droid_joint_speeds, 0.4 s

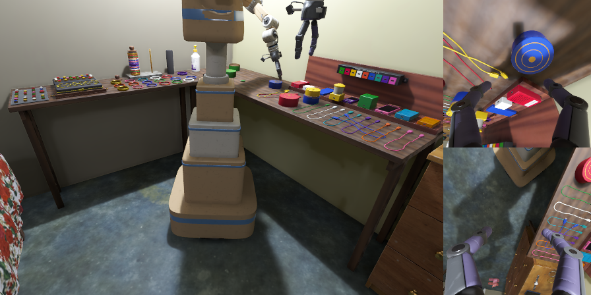R joints 122 56 -111 129 -83 17 110, 307 -339 1033, 0 0 -100, 64 77 0, 89, tips 0 -53 146, 0 53 146. L joints 74 55 -111 111 -39 -34 30, 387 307 816, 38 -9 -92, 22 98 0, 93, tips 0 55 146, 0 -54 147. Torso joints 548. Base. Camera 37 -1197 1142, 0 87 -49, 100 1 3

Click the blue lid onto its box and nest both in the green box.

[0.00, 0.00, 0.00, -0.01, 0.00, 0.00, 0.00, 0.29, 0.000, 0.000, 0.000, 0.000, 0.000, 0.000, -0.06, 0.22, -0.16, -0.01, 0.34, 0.03, -0.31, 0.26, 0.000, 0.000, 0.000, 0.000, 0.000, 0.000, 0.000, 0.000, 0.000, 0.000]
